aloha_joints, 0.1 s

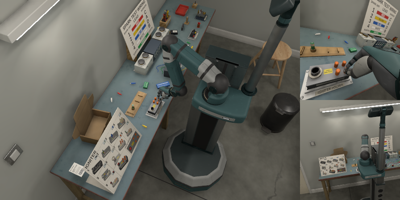R joints 105 67 138 -69 32, -1 -355 73, 26 -27 -93, -64 -77 4, 0, tips 17 38 123, 16 56 126, 6 43 74. Torso joints 791. Base. Camera 1016 39 1614, -52 -24 -82, -41 91 0
[1.826, 1.167, 2.408, -1.203, 0.561, 0.00, 0.017, 0.038, 0.123, 0.016, 0.056, 0.126, 0.006, 0.043, 0.074, 0.791, 0.000, 0.000, 0.000]

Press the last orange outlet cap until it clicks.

[1.827, 1.169, 2.404, -1.195, 0.559, 0.00, 0.016, 0.043, 0.122, 0.017, 0.048, 0.123, 0.006, 0.043, 0.071, 0.790, 0.000, 0.000, 0.000]
